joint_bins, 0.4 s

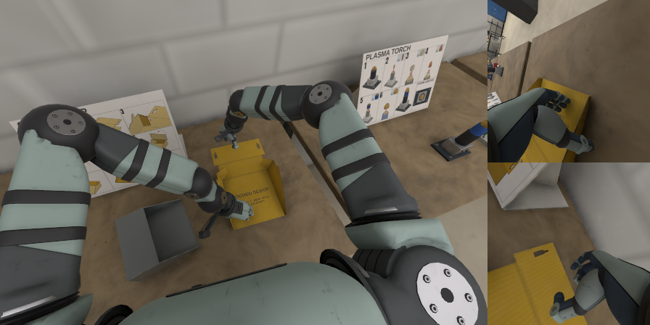R joints 99 9 52 67 43 -7 -47, 588 -71 50, -25 -10 -96, 89 36 -27, 31, tips 13 9 91, 13 69 91, 5 36 63, -8 34 55. L joints 106 2 50 120 28 14 -95, 318 -28 27, 28 22 -94, 28 91 30, 73, tips 13 3 105, 18 -83 105, 3 -82 105, -11 -83 102. Torso joints 807. Base. Head -13 58. Camera 119 -17 666, 52 -12 -85, -23 -97 0

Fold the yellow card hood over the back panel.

109 116 119 93 114 117 117 98 128 128 128 128 128 128 128 128 128 128 128 128 128 127 128 127 128 128 128 224 128 128 128 128 128 128 128 128 128 128 128 128 128 128 128 128 128 128
